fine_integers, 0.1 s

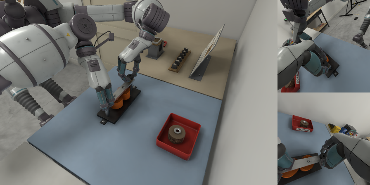R 703 -90 950, 0 0 -100, 78 -63 0, 25, tips 21 35 153, 34 80 154, 9 81 155. L 704 90 949, 0 0 -100, 33 94 0, 25, tips 22 -35 153, 34 -81 154, 9 -80 154. Base. Camera 1019 -399 1373, -36 65 -67, 87 49 0
70266,-9004,94952,-28327,-13489,-13,2514,2087,3472,15332,3448,7981,15428,934,8071,15472,70418,9041,94903,5252,30964,-45,2520,2162,-3495,15331,3377,-8096,15439,894,-8013,15405,0,0,0

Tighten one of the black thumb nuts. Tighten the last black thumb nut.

70301,-9062,94747,-26908,-16111,124,2558,2129,3454,15324,3446,8121,15427,932,8109,15420,70416,8954,94831,2346,31362,90,2650,2159,-3441,15282,3375,-8232,15438,895,-8206,15406,13,11,3
